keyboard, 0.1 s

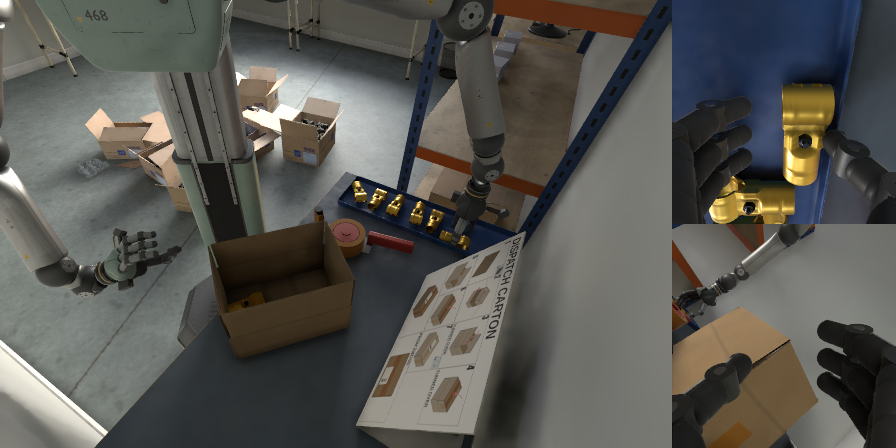R -374 630 519, 88 -46 9, -37 -81 -46, 50, tips 0 -34 145, 23 33 146, 0 33 147, -23 33 147. L 384 740 692, -2 100 -2, -52 -3 -85, 54, tips 0 40 145, 23 -33 147, 0 -33 147, -23 -32 147. Base. Camera 776, 3 72 70, 100 -4 0

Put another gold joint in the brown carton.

L> f2 x16 thumb 0 1 1
